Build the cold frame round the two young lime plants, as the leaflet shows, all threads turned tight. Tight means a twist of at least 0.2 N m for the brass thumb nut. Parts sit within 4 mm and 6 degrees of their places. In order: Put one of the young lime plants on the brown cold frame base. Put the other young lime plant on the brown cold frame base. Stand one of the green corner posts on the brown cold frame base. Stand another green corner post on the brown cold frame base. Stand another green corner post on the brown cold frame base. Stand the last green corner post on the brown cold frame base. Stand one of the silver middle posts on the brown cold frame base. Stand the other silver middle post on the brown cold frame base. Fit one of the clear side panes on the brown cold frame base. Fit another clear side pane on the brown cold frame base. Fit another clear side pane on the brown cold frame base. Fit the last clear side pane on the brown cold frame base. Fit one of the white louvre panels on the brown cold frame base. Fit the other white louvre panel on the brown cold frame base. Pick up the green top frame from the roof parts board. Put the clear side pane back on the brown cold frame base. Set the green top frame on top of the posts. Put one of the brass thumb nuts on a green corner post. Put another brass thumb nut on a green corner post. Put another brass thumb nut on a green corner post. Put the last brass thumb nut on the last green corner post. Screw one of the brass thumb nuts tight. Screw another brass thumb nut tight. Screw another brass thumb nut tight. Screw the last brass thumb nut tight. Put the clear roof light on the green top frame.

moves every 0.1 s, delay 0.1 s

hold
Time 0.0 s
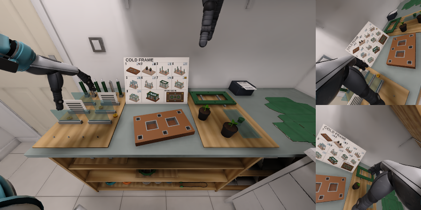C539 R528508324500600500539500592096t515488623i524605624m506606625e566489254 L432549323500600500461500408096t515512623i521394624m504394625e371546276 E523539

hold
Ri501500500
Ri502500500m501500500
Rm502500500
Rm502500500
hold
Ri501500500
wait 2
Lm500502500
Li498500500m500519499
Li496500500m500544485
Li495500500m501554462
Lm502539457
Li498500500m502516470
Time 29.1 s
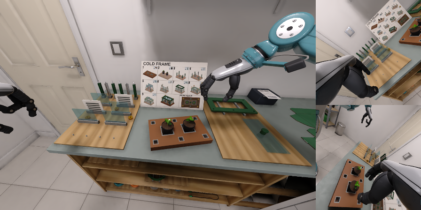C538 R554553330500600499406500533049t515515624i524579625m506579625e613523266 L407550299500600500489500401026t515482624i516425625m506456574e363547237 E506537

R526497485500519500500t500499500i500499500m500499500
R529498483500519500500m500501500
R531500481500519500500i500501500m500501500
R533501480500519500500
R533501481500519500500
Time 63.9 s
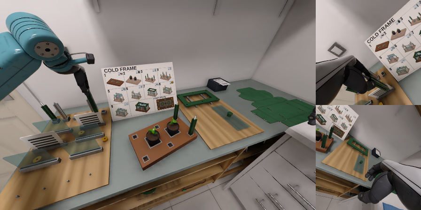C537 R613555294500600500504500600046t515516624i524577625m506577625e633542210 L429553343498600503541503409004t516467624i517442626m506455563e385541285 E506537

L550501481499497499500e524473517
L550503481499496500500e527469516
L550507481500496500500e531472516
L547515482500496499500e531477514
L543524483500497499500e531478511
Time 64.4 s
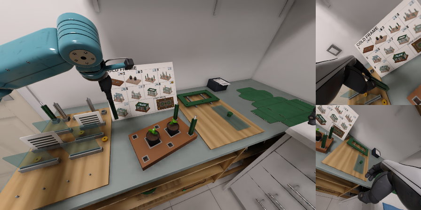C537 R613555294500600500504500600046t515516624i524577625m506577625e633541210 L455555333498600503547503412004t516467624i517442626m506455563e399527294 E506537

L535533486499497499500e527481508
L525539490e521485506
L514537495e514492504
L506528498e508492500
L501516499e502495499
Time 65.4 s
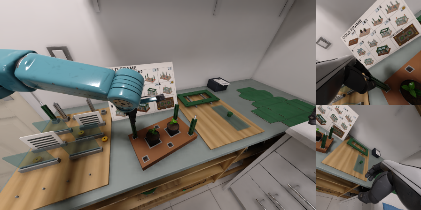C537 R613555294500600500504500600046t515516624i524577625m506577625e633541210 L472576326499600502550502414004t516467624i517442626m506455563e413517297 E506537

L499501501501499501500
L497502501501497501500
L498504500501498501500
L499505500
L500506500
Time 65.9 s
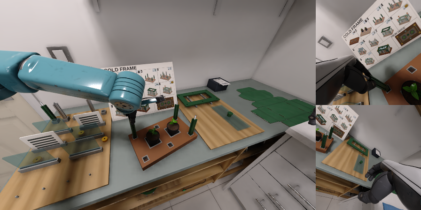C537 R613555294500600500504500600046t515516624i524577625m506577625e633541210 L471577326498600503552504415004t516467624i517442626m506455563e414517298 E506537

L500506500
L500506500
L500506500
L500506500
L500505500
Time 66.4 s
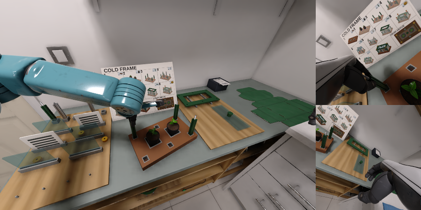C537 R613555294500600500504500600046t515516624i524577625m506577625e633541210 L471581327498600503552504415004t516467624i517442626m506455563e414519298 E506537

L500505500
L500505499
hold
hold
L500500500t502487496i501513495
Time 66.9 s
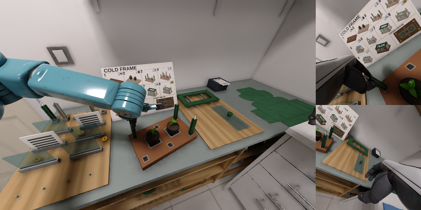C537 R613555294500600500504500600046t515516624i524577625m506577625e633541210 L471583326498600503552504415003t516467624i517442626m506455563e414520299 E506537

L500499501t501494498i500506498
Lt500501500i501500500
L500497500t500501500i501499500
L500489500t500501500i500498500
L500480500t500499500i500501500
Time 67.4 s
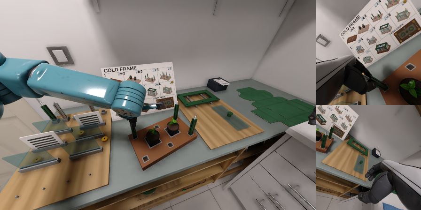C537 R613555294500600500504500600046t515516624i524577625m506577625e633541210 L471582326497600503552504415007t516469624i517440626m506455563e414520299 E506537

L500468500t500501500i500499500e500475490
L497460501t500505500i500493500m500500502e497468485
L483463504500501500500t500504500i499493499m500503504e482478482
L467475508499502500500m500501507e467494481
L455488511500503500500t499500500m500500506e458505479
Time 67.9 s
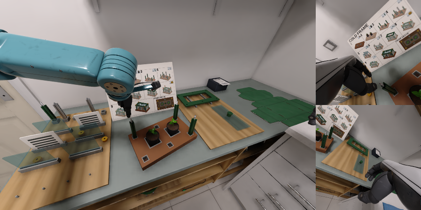C537 R613555294500600500504500600046t515516624i524577625m506577625e633542210 L466565328498600503551504414012t516473624i516434625m506457566e410510293 E506537

L450496512500503500500i499500500m500499505e456512477
L449499512500503500500m500500505e456514474
L448500513500503500500m500500502
L448500513500503500500m500500502
L449501512500503500500
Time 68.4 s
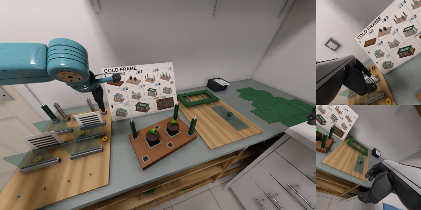C537 R613555294500600500504500600046t515516624i524577625m506577625e633542210 L443563334498600503547503412013t515473624i515434625m506457573e388516281 E506537

L449500512500503501500
L448500513500503501500
L448500513500503500500
L448500513501503500500
L449500512501503500500
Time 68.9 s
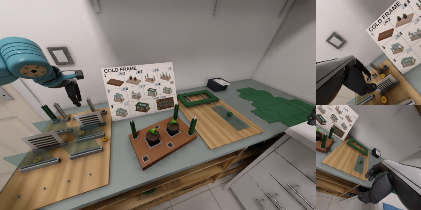C537 R613555294500600500504500600046t515516624i524577625m506577625e633542210 L415563340499600502542503409013t515473624i515434625m507457574e373526267 E506537

L449500512500503500500
L449499513500503500500
L449499513500503501500
L448500512501503501500
L448500512501503500500
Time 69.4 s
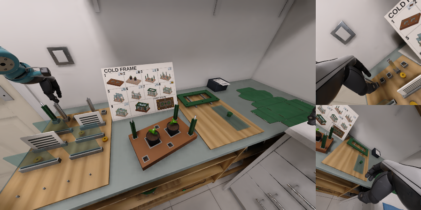C537 R613555294500600500504500600046t515516624i524577625m506577625e633542210 L386563348499600502536502407013t515473624i515434625m507457574e368533258 E506537

L448501512500503500500
Re500501500 L450502513500503501500e502496503
L455508512500503501500
L461514509501503501500
L475519505
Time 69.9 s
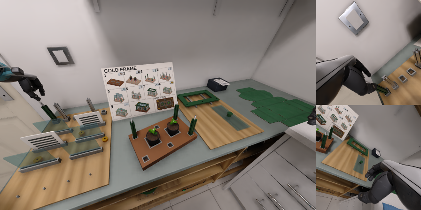C537 R613555294500600500504500600046t515516624i524577625m506577625e633542210 L360566354499600502530502405013t515473624i515434625m507457574e368533259 E506537

L490518503
L498511501500500500500
hold
hold
hold
L500506500
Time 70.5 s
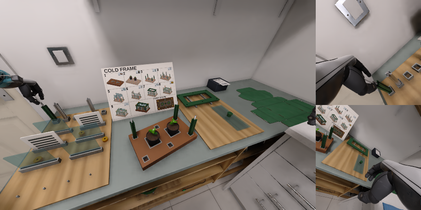C537 R613555294500600500504500600046t515516624i524577625m506577625e633542210 L355572355499600502529502404013t515473624i515434625m507457574e369535260 E506537

L500513500
L500520500
L500522499t500498500i500502500
L500520499t500495500i500504500
L500515500i500504500
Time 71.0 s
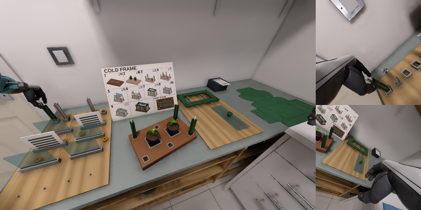C537 R613555294500600500504500600046t515516624i524577625m506577625e633542210 L355579355499600502529502404012t515472624i515434625m507457574e368537259 E506537

L500508500t500496500i500504500
Lt500496500i500504500
Lt500496500i501505500
Lt500499499i500502499
Lt500493497i501508497m500500498
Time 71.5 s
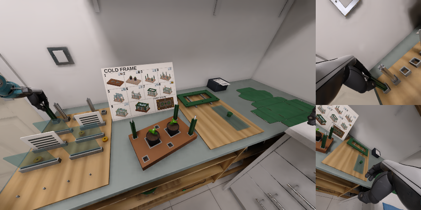C537 R613555294500600500504500600046t515516624i524577625m506577625e633542210 L355583355499600502529503404004t515467625i515439626m507457574e368538258 E506537

Lt501487495i502513495m500500497
Lt501485495i502514495m500500497
L500495500m500500497
L500486500m500500497
L500473500t502486496m500500497
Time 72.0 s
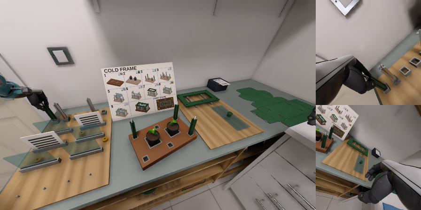C537 R613555294500600500504500600046t515516624i524577625m506577625e633542210 L355582355499600502529502404003t515466624i516441625m507457571e368537258 E506537

L500461500m500500497
L501452500
L503448499m500500497e506482508
Re500502501 L511450496e505482504
L523456491500499500500m500500497
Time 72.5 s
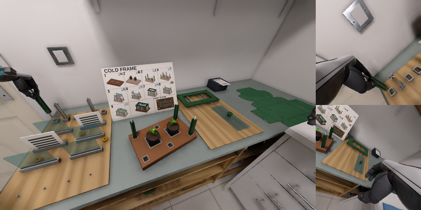C538 R613555294500600500504500600046t515516624i524577625m506577625e633542210 L356562355499600502529503404003t515466624i516441625m507456566e369532261 E506537

L535470486500498500500
L544484482500497500500
L548495479m500499499
L550500479499498500500
L550501480499497500500
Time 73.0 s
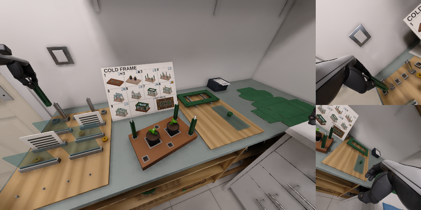C537 R613555294500600500504500600046t515516624i524577625m506577625e633542210 L374548347499600503532503405003t515466624i516441625m507456563e368530257 E506537

L550501480499497499500e501494499
L551501480499498499500
L551501479499498499500
L551501479499498499500
L550501480499498499500
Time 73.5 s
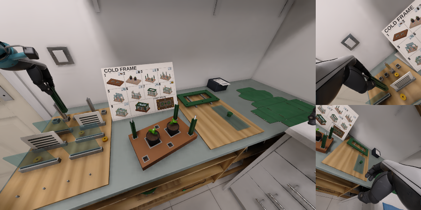C537 R613555294500600500504500600046t515516624i524577625m506577625e633542210 L400548336498600503537503407003t515466624i516441625m507455563e369528257 E506537

L550500480500498500500
L550501480499498500500e515479518
L550500480499498499500
L550500479499497499500
L550500479
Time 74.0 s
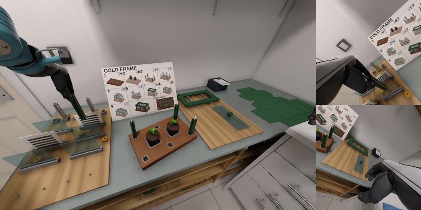C537 R613555294500600500504500600046t515516624i524577625m506577625e633542210 L427548325499600503541503409003t515466624i516441625m507455563e375518266 E506537

L550500480500498500500e532472524
L550500480500497500500e535471523
L550500480499497499500e541472522
L550501480499498499500e545474520
L549502480499498500500
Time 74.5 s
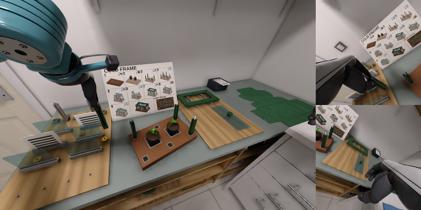C537 R613555294500600500504500600046t515516624i524577625m506577625e633542210 L450548315498600503545503411003t515466624i516441625m507455563e393504278 E506537

L549507480500497500500e551475513
L547515480500497499500e553476508
L542524482500498499500e550486509
L536533485499498499500e547499514
L527541489e540508516
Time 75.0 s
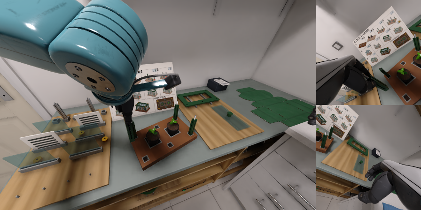C537 R613555294500600500504500600046t515516624i524577625m506577625e633542210 L476553305498600503549503413003t515466624i516441625m507455563e420493285 E506537

L518544493
L509539496
L503529498
L501517499
hold
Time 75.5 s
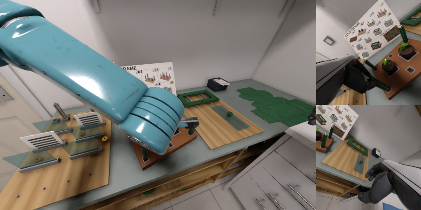C537 R613555294500600500504500600046t515516624i524577625m506577625e633542210 L487575300499600502550502414003t515466624i516441625m507455563e436499293 E506537

hold
hold
L499501501
L498503501501499499500
L498504501
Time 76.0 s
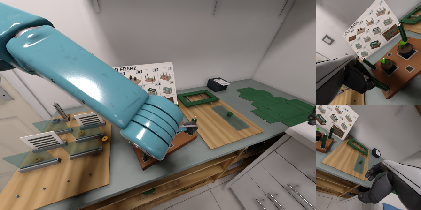C537 R613555294500600500504500600046t515516624i524577625m506577625e633542210 L487577300499600502550502414003t515466624i516441625m507455563e436500293 E506537

L499505501
L500505500
L500505500
L500506500
L500506500
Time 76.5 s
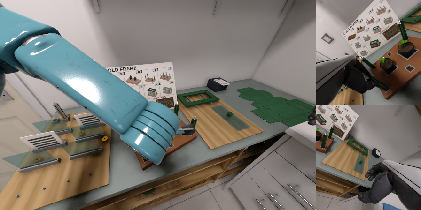C537 R613555294500600500504500600046t515516624i524577625m506577625e633542210 L486579301500600503551503414003t515466624i516441625m507455563e436501294 E506537

L500506500
L500506500
L500506500
L500505500
L500503499
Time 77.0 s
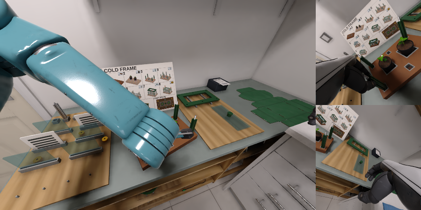C537 R613555294500600500504500600046t515516624i524577625m506577625e633542210 L486582301500600503551503414003t515466624i516441625m507455563e437503295 E506537

L500502499
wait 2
L500501500t501491497i501508497
L500500500t500498499i500502499
Lt500501500i500499500
L499498500t500501500i500499500
L499490500t500502500i500498500
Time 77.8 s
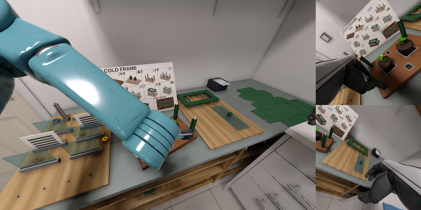C537 R613555294500600500504500600046t515516624i524577625m506577625e633542210 L486583301500600503551503414005t515467624i516439625m507455563e438503295 E506537

L500480500t501500500i500500499
L500468501501500500500t500503500i500497500
L497460503t500503500m500500502
L486465512500501501500t500504500m500501505e472486486
L474476522500502500500i500498500m500500506e459495489
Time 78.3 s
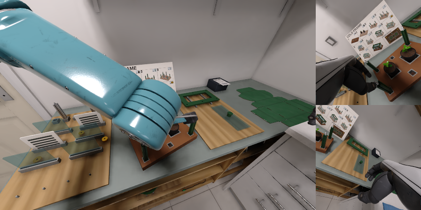C537 R613555294500600500504500600046t515516624i524577625m506577625e633542210 L485568302500600504551503414010t515471624i516436625m507455564e433497292 E506537

L464488530500503500500m500500504e452506492
L460496533500503500500e450513493
L459500534500503501500m499500502e453516491
L459500534500503501500i500500501
L459500534500504500500m500500502
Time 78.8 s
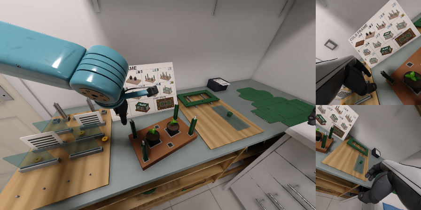C537 R613555294500600500504500600046t515516624i524577625m506577625e633542210 L466564318499600503546503411013t515472624i516434625m506456570e409500287 E506537

L459500533501504500500m500500502
L459500533501503500500m500500502
L460500534501503501500m500500502e473516486
L460500534500503501500m500500502e477513486
L459500534500503500500
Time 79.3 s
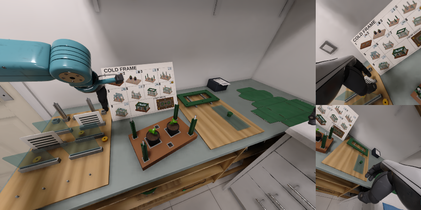C537 R613555294500600500504500600046t515516624i524577625m506577625e633542210 L446564334500600502541502409013t515472624i516434626m506456572e390511280 E506537

L459500534501503500500m500500501
L459500534501503500500
L459500534501503501500
L459501534501503500500e495508498
L460504533500503500500e498505500
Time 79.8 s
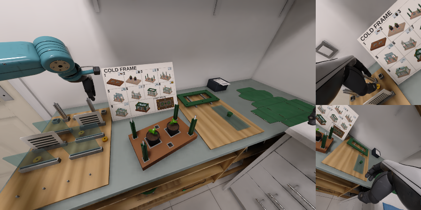C537 R613555294500600500504500600046t515516624i524577625m506577625e633542210 L423564354499600502535502406013t515473624i516434626m506456574e382518275 E506537

L461508532500503500500
L465514530501503501500
L470519526501503501500
L481520516501502500500
L493518507
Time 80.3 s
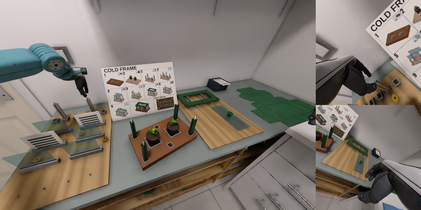C537 R613555294500600500504500600046t515516624i524577625m506577625e633542210 L405569368499600502530502405013t515472624i516434626m506456574e382523277 E506537

L499511502
hold
hold
hold
hold
L500508499
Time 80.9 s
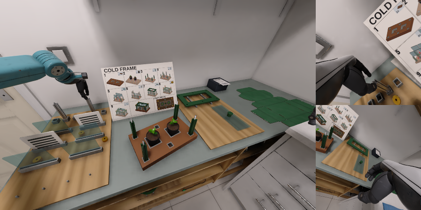C537 R613555294500600500504500600046t515516624i524577625m506577625e633542210 L403574370499600503530503405013t515473624i516434626m506456574e381525278 E506537

L500517499t500499501i500504500
L500521500t500496501i500506500
L500518500t500496500i500506500
L501511500t499494500i500506500
Lt500494500i501506500
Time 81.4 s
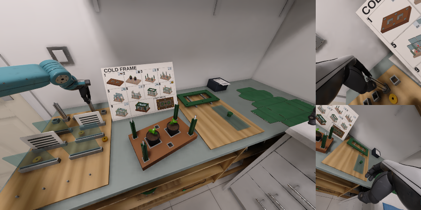C537 R613555294500600500504500600046t515516624i524577625m506577625e633542210 L403582370499600503530503405007t516469625i516440626m506456574e381528278 E506537

L500500500t500497499i500504498
Lt501492497i502510496m500500498
Lt502486495i503515494m500500497
Lt502484494i503515494m500500497
Lt502484495i502516494m500500497
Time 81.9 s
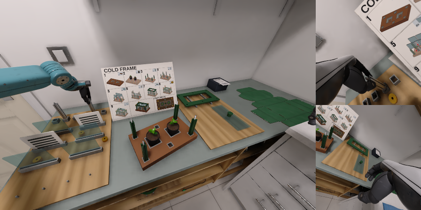C537 R613555294500600500504500600046t515516624i524577625m506577625e633542210 L403583370499600503530503405004t515467624i517442625m506456572e381528278 E506537

L500495500m500500497e500496500
L500487500m500500497e502492499
L502474500m500500497
L504461499
L511454497m500500497
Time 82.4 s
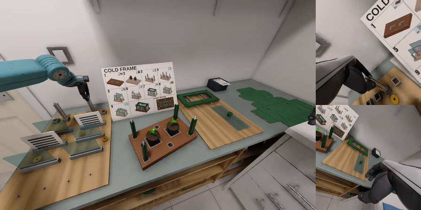C537 R613555294500600500504500600046t515516624i524577625m506577625e633542210 L404575370499600503530503405004t515468624i516442625m507456567e381525278 E506537

L520454494
L531461491499499500500m500500497e511480503
L541470488499497500500e515477505
L547481486500496501500
L550489486500496501500
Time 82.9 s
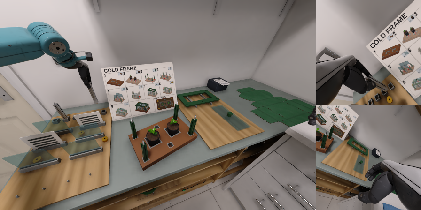C537 R613555294500600500504500600046t515516624i524577625m506577625e633542210 L418555365499600502532503405004t515468624i516442625m507456563e386516279 E506537

L551495486499496500500
L551498485499496499500e524485512
L551500484500496500500e527484512
L551499485500496500500e530487514
L552500485500497500500e531488513
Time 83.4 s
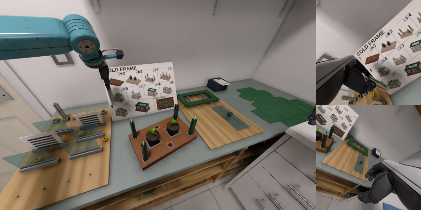C537 R613555294500600500504500600046t515516624i524577625m506577625e633542210 L445553357498600503539503408004t515468624i516442625m507456563e398508285 E506537

L552501485499497499500e536489514
L552500485499497500500e538489512
L552501485500497500500e540491511
L551503485500496500500e541494510
L550508485500496500500e543498510
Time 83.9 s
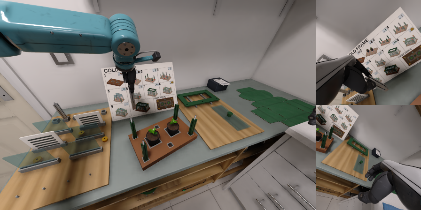C537 R613555294500600500504500600046t515516624i524577625m506577625e633542210 L470553350499600502544503410004t515468624i516442625m507456563e417502291 E506537

L548516486500496499500e543501509
L544525487500497499500
L535533490500498500500
L524539493500499500500
L514537496
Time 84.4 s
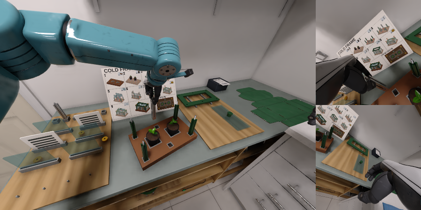C537 R613555294500600500504500600046t515516624i524577625m506577625e633542210 L495566343498600502550503413004t515468624i516442625m507456563e438505296 E506537

L506528498
L501516500
L500507500
hold
hold
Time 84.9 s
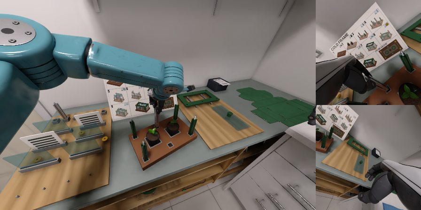C537 R613555294500600500504500600046t515516624i524577625m506577625e633542210 L497576342499600503550503414004t515468624i516442625m507456563e442511299 E506537

hold
L500499500499499500500
L500500499499498501500
L501502499500498501500
L501504499e506498499
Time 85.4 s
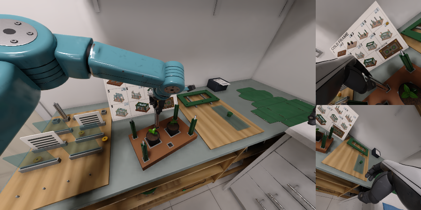C537 R613555294500600500504500600046t515516624i524577625m506577625e633542210 L497577342498600502552502414004t515468624i516442625m507456563e443511299 E506537

L500505500e504498499
L500505500e502502501
L500506500
L500506500
L499506500
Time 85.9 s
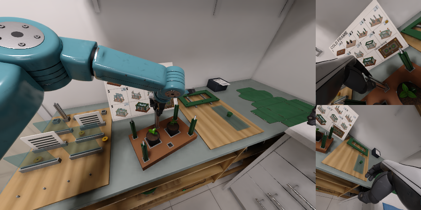C537 R613555294500600500504500600046t515516624i524577625m506577625e633542210 L498580342498600502552503415004t515468624i516442625m507456563e444512300 E506537

L500506500
L500506500
L500506499
L500504499
hold
